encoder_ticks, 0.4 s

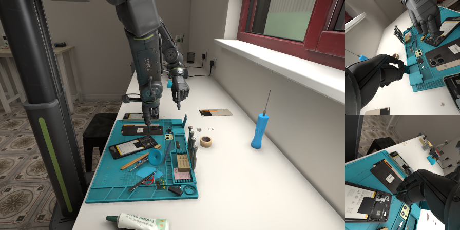R joints 52 56 -123 96 113 -5 -82, 278 -227 822, 3 -5 -100, 11 99 -5, 3, tips 12 32 104, 20 46 105, 5 48 105, -8 34 52, -18 34 47. L joints 58 -2 -120 53 114 -18 -45, 421 -119 842, -6 0 -100, -13 99 1, 0, tips 28 -65 79, 24 -89 104, 5 -33 54, -8 -32 49, -18 -31 46. Torso joints 925. Base. Camera 189 -866 1180, 25 86 -45, 96 -26 2
2639,2689,651,3141,3337,1994,1118,3,12,32,104,20,46,105,5,48,105,-8,34,52,-18,34,47,2711,2021,681,2648,3345,1840,1534,0,28,-65,79,24,-89,104,5,-33,54,-8,-32,49,-18,-31,46,925,0,0,2048

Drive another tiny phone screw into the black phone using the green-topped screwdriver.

2705,2661,524,3165,3404,2141,1192,0,13,36,103,20,45,106,5,46,105,-8,35,52,-18,34,47,2712,2021,681,2648,3345,1840,1534,0,28,-65,79,24,-92,102,5,-33,54,-8,-32,49,-18,-31,46,925,0,0,2048
